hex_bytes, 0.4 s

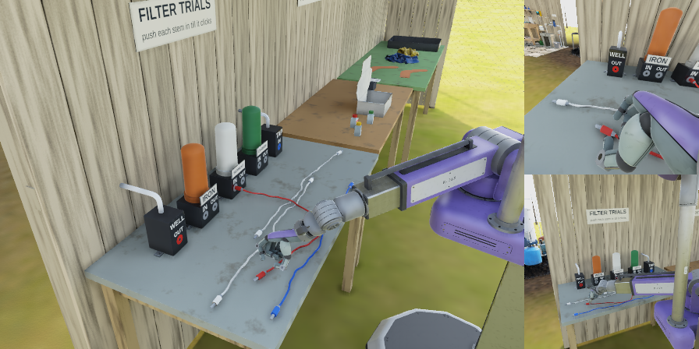R 13 786 876, -33 86 -39, -78 -1 63, 16, tips 17 23 104, 17 72 105, 6 36 87, -8 32 78, -18 32 70. Base. Camera 837, 0 48 88, 100 1 0

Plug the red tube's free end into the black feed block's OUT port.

7FD7EC814800800800D4B800800800800800800800800800800800800800800800800800800
